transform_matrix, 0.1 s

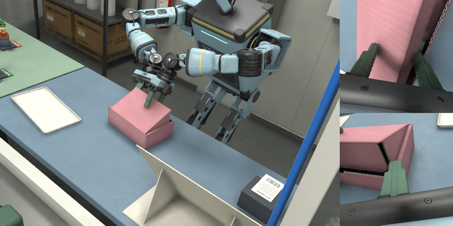R 595 -51 91, 85 36 -38, 39 -92 0, 0. L 617 89 112, 48 2 -88, -88 -2 -48, 60. Base. Camera 1489 985 933, -61 -56 -56, -72 68 12
right matrix: 0.350 0.386 0.854 0.595 0.143 -0.923 0.358 -0.051 0.926 -0.003 -0.378 0.091; gripper: 0.000
left matrix: 0.031 -0.877 0.480 0.617 -1.000 -0.024 0.020 0.089 -0.006 -0.480 -0.877 0.112; gripper: 0.060
base: 0.000 0.000 0.000

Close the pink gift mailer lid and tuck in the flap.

right matrix: 0.379 0.394 0.837 0.596 0.156 -0.919 0.361 -0.050 0.912 -0.006 -0.410 0.076
left matrix: 0.039 -0.913 0.407 0.618 -0.999 -0.033 0.022 0.091 -0.007 -0.407 -0.913 0.103; gripper: 0.059
